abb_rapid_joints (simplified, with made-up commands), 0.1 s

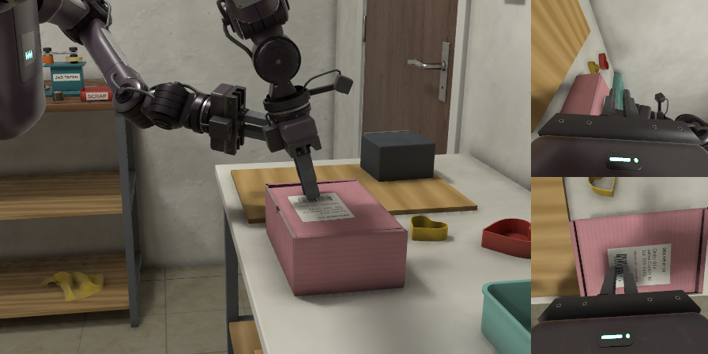R joints 112 4 -122 91 -58 6 -5, 525 15 100, 26 0 -97, 3 -100 1, 12. L joints 48 74 -97 129 39 -18 -51, 500 144 162, 88 -45 -14, 1 -28 96, 12. Torso joints 740. Base. Camera 322 -965 429, 13 95 -30, 99 -14 -1
T_ROB_R: MoveAbsJ [111.7,3.8,-122.2,90.6,-57.9,6.2,-4.9], v10, fine, tool0;
T_ROB_R: g_MoveTo 12.4;
T_ROB_L: MoveAbsJ [48.1,73.7,-97.4,128.9,38.5,-18.3,-51.0], v10, fine, tool0;
T_ROB_L: g_MoveTo 12.2;
Set_torso [740.5];
Set_base [0.0,0.0,0.0];

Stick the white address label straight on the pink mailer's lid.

T_ROB_R: MoveAbsJ [110.9,3.5,-122.6,90.1,-57.4,5.6,-5.0], v50, fine, tool0;
T_ROB_L: MoveAbsJ [48.1,73.5,-97.4,128.8,38.4,-18.3,-51.0], v20, fine, tool0;
Set_base [-0.1,0.0,0.0];
